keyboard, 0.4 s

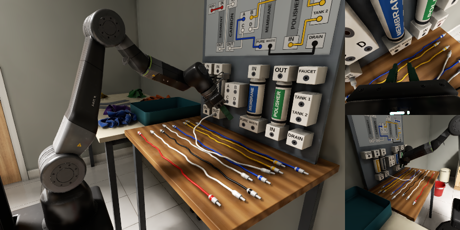R 233 240 786, 63 78 1, 1 1 -100, 26. Base. Camera 1171, 0 29 96, 100 1 0

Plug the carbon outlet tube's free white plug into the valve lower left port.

> d25 f20 s85 e15
